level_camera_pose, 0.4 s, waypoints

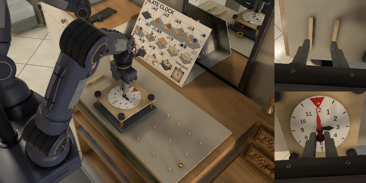R -47 781 784, 0 100 0, 65 0 -76, 15. L -216 772 1009, 1 100 0, 65 -1 -76, 40. Base. Camera 914, 1 71 70, 100 -1 0
R488695446500600500565500424015 L446693502501600500565499424040 B500500500

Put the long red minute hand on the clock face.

R488696446500600500565500424000
